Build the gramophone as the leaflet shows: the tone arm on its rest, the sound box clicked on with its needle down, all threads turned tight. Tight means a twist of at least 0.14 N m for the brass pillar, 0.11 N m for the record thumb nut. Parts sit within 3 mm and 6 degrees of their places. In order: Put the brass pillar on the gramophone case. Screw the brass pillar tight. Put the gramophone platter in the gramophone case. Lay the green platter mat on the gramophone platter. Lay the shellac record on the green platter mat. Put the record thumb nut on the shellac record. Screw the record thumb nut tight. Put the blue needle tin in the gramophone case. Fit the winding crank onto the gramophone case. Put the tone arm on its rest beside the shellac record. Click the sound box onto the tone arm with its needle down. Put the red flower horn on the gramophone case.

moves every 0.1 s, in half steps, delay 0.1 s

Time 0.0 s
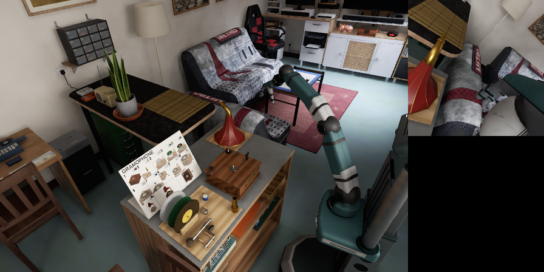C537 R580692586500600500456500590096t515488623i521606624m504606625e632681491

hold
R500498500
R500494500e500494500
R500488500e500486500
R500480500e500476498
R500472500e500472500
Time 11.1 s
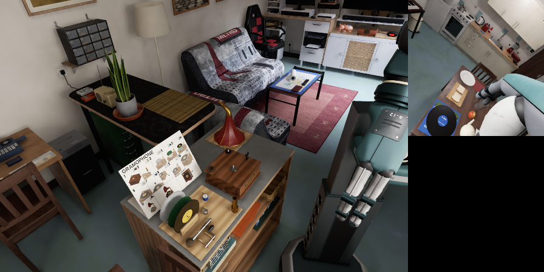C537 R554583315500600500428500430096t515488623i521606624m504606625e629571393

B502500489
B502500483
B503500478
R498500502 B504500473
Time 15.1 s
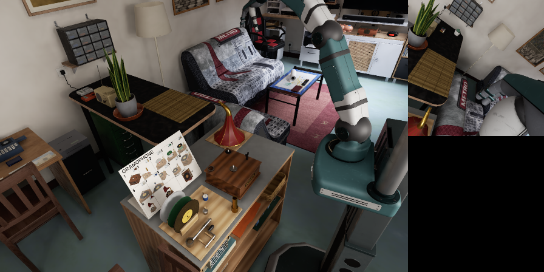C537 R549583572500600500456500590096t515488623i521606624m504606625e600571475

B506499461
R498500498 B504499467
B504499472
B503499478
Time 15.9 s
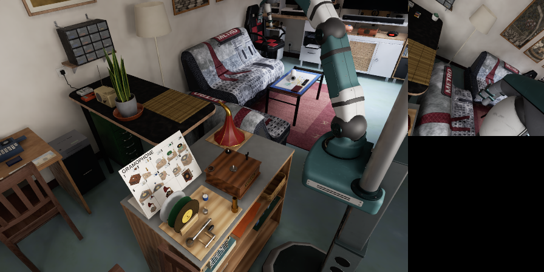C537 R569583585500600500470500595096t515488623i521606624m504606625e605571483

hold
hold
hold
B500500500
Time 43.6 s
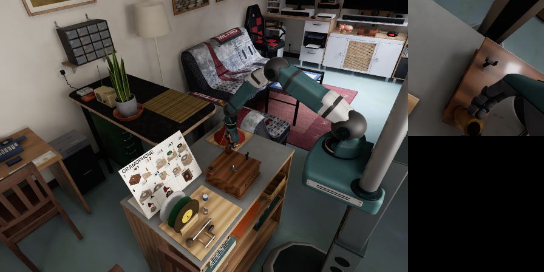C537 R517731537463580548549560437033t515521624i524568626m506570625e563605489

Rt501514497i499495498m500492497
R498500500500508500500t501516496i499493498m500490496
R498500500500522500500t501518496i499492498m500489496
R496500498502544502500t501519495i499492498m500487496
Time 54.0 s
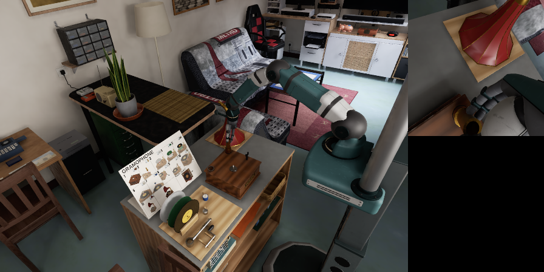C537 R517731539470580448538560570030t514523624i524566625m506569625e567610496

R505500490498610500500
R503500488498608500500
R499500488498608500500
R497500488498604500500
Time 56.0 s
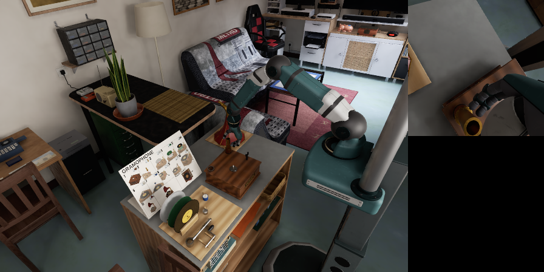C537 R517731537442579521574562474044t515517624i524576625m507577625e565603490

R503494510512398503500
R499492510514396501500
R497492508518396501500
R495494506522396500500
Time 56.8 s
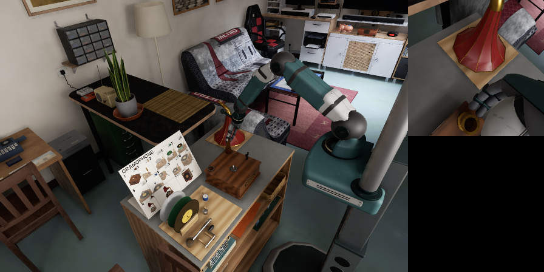C537 R517728538459583461527551582044t515517624i524576625m507577625e570601493

R492498497544404492500
R491498493547406490500
R493498491551406488500
R493498489553408484500
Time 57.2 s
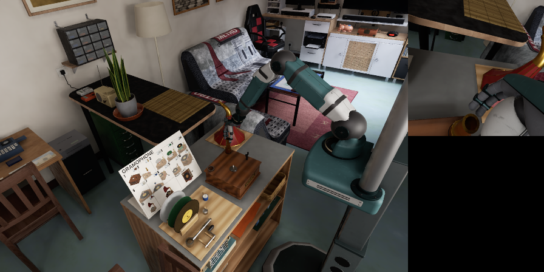C537 R517728538490595472465523591044t515517624i524576625m507577625e570599491

R495500488555414481500
R497502486555420481500
R497504486553428484500
R499506488551438484500
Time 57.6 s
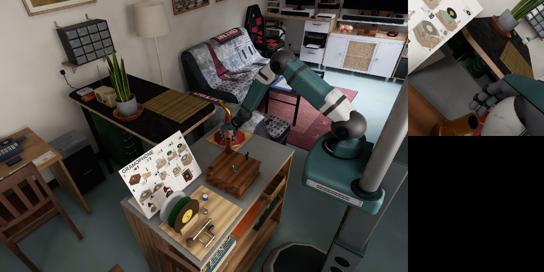C537 R517728538509599511418501557044t515517624i524576625m507577625e568598489

R501508490547448484500
R499508492541456487500
R500506494531468489500t500505500i500495500m500495500
R502504496522480494500
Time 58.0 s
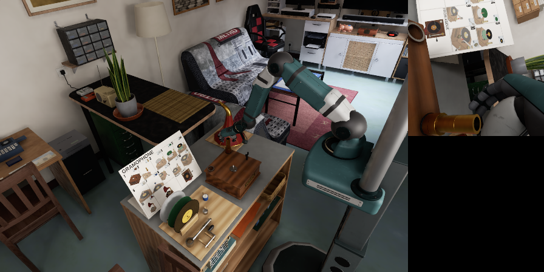C537 R516729537508588547402498520044t515517624i524576625m507577625e565600488

R502502498512488497500i500495500m500495500
Rt500503500i500495500m500495500
Rt500503500i500495500m500495500
R500500500500500500500t500503500i500495500m500495500
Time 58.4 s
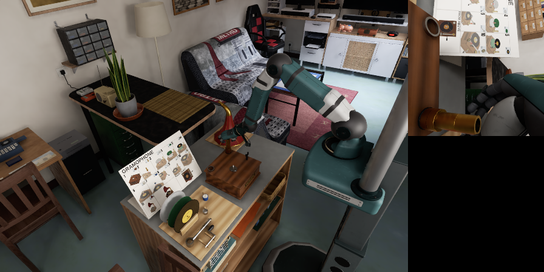C537 R516729537505582557400500509033t515522624i524570625m507570625e564601488

Rt500503500i500495500m500495500
Rt500504500i500495500m500495500
Rt500504500i500495500m500495500
Rt500504500i499500500m500500499
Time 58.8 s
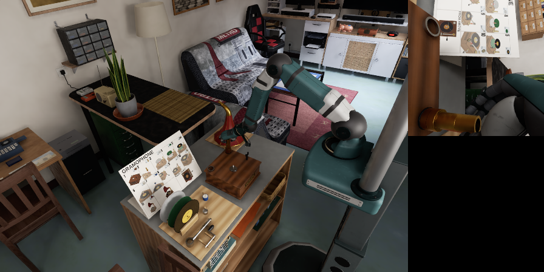C537 R516729537505582557400500509024t515526624i524565626m507565626e564601488

Rt500501500i499498499m500499499
Rt501509498i499494498m500495498
Rt502517495i499489497m499490497
R500500500498502500500t502522493i498487496m499487495
R500500502492506501500
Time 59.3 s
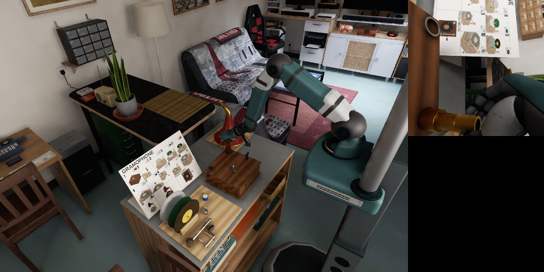C537 R516730537505582556400500510019t515529624i524563625m506563625e564601488

R500498504482514503500t502522492i498488496
R500496506472524504500
R501496508466532507500
R501496508467538511500
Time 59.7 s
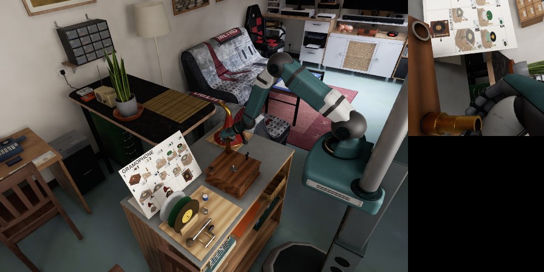C537 R516730537510590543402500522018t514529624i524562625m506562625e565600488

R503496508467540513500
R503496508469542513500
R503498508471542514500t505521493
R503498508473544518500
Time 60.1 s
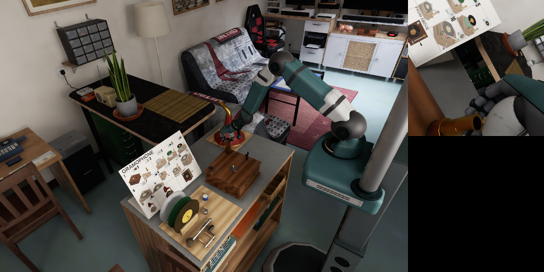C537 R516730537510598517413500549017t512530623i525561625m506562625e567599489

R504498506476544520500
R504498506478544520500t508521493
R506498505478544522500
R508500505480544524500
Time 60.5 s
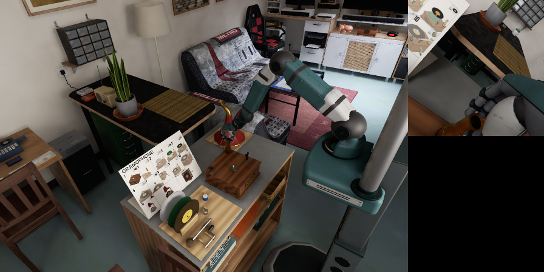C537 R516729538498600499433500574017t511530623i524560625m506562625e568599490

R508500503482544526500
R508500503482544528500t510522493
R510502503485542531500
R510502501487542533500t512521493m499487495
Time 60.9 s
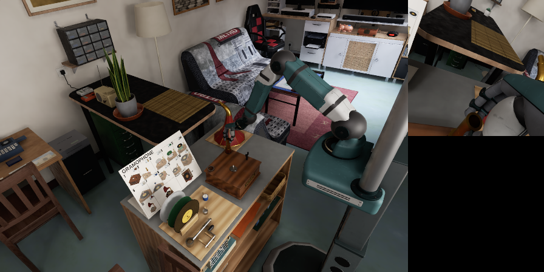C537 R517729538477597490459500591017t510530623i525560625m506563625e569599491

R510502499489538535500
R508504499491536537500t513521493i497487495
R506504500493528531500t507510498i498493498m500494498
R504502500496520522500t501500500i500499500m501500500
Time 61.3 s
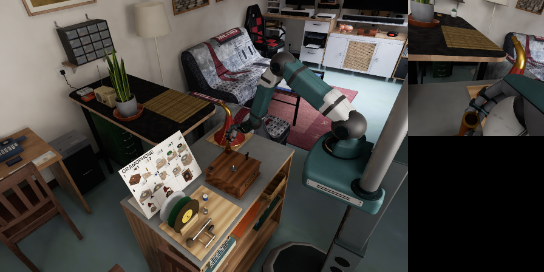C537 R517729538451587493484500599016t510531623i525562625m506563625e569601493

R502502500497512514500t501497500i500502500m500502500
Rt501496500i500503499m500504499
Rt503490500i500511499m500510499
Rt504487501i499515499m500514500
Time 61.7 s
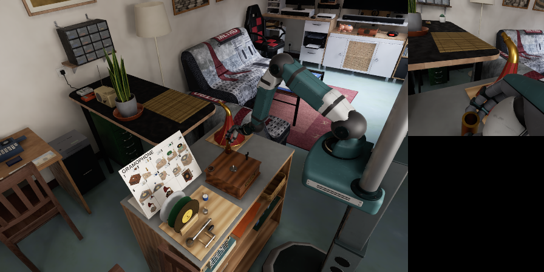C537 R517729538444582495491500600024t510527623i525565625m506566625e569603494

Rt504491501i499510500m500509500
Rt503496501m500503501
Ri499499500
R500496500
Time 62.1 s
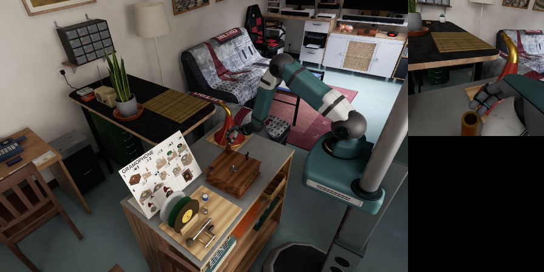C537 R517729538444582495491500600045t514517624i524577625m506577625e569603494

R500492500i500499500
R500480500
R500466500
R495460492500498500500t501501500
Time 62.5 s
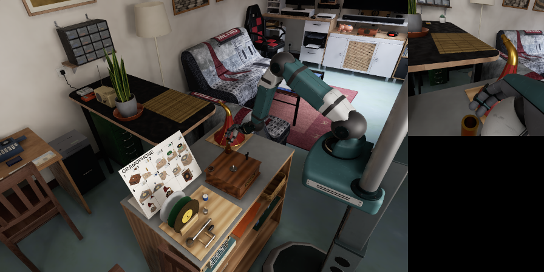C537 R517727538444582495491500600044t514517624i524576625m506576626e569602493

R484462481500494500500
R467474463500488500500t501503500m500498499
R449490440500482498500t501507499i499497500m500496499
R433504421500478498500t500502500i500499501m500498500
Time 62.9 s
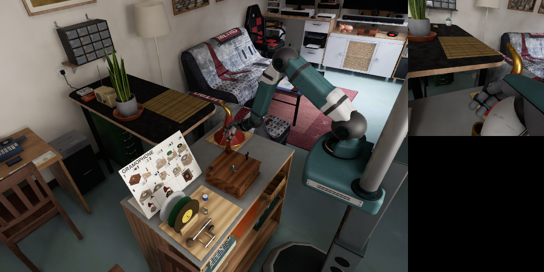C537 R513720532444583492486500599042t515519624i524576625m506575625e570595489

R420512406502474498500t500507499i499496500m500496499
R413516399502472498500t499500500i500499500m500499500
R413518397500472498500t500498500i500499500m500500501
R413518397500472498500t500498501i500499500m500500501
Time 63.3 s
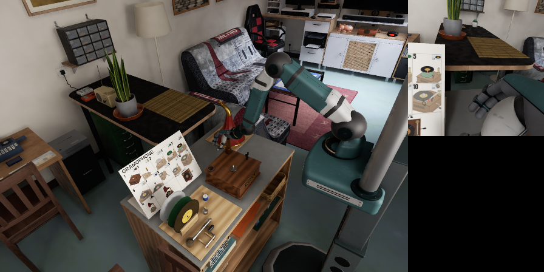C537 R497723513448584483468500595034t515523624i523573625m506572625e561597480

R413516397502472498500
R413516395502472498500t500502500m500498499
R413516395502472498500t500508499i500496500m500496499
R413518395502474498500t500503500i500499500m500498500
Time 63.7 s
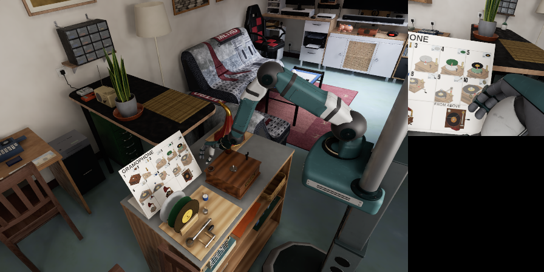C537 R479726492455585474449500586034t515522624i523572625m506571625e552601470

R413516397500474498500t500507499i500497500m500497500
R415516397500476498500t500500501i500499500m500499500
R415516395502476498500t500498500m500500501
R420516400502478500500i500499500m500500501
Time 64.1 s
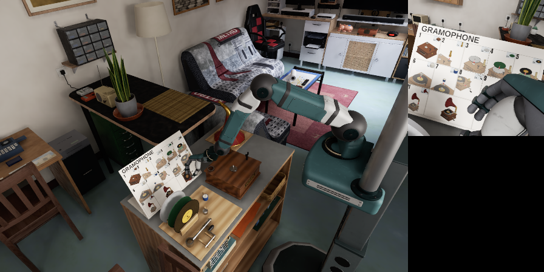C537 R461730471462586467434500576026t515527624i523569625m506568625e544608459

R426514412502482500500t500498500
R444510432500486500500m500499499
R464506455500490500500
R480504474
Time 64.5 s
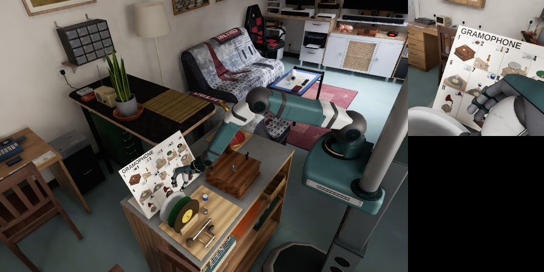C537 R448733454467587463425500567029t515525624i523568625m506568625e539616450

R491500491500498500500
hold
hold
hold
R500504498
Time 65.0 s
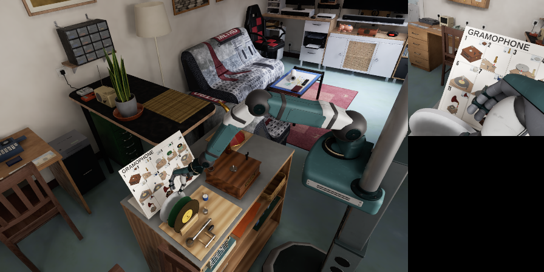C537 R446733452468587463424500566028t515525624i523568625m506568625e538618448

R496510494
R493520491500498500500
R491524489
R491522491
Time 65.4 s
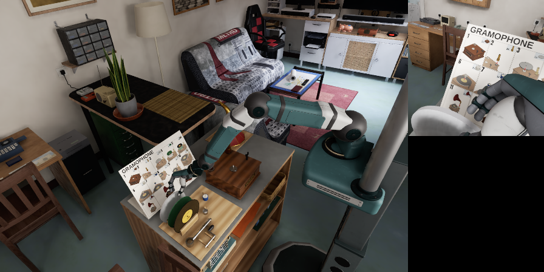C537 R445736451468587463424500565028t515525624i523568625m506568625e538620448

R494514495
R498506498
hold
hold
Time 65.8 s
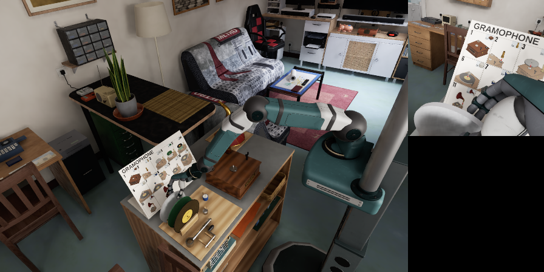C537 R444739450468587462424500565028t515525624i523568625m506568625e537624447

Rt500505500i500496500m500496500
R500500500500500500500
Rt500505500i500495500m500496500
Rt500504500i500495500m500496500
Rt500504500i500495500m500496500
